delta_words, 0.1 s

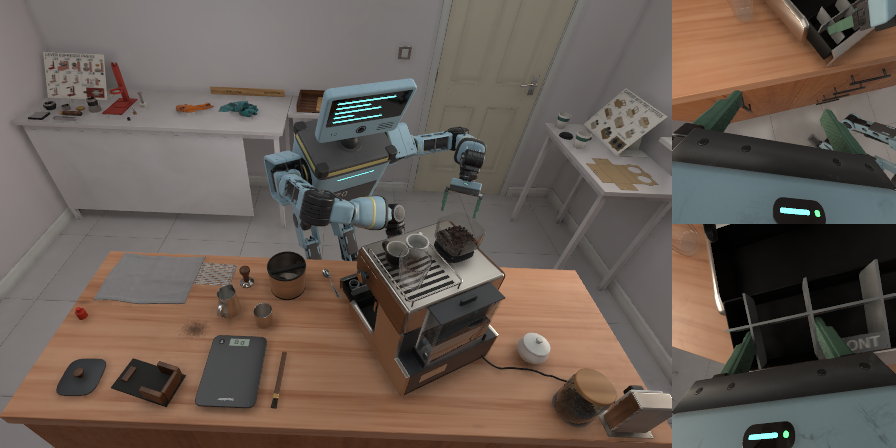R 275 1007 906, 24 84 -49, -91 1 -42, 77. L 508 902 1115, -23 76 -61, -90 7 42, 110. Base. Camera 1075, 2 66 75, 100 -3 0

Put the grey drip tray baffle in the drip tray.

R right 1 down 5 tipaway 0 close 10 B500500500
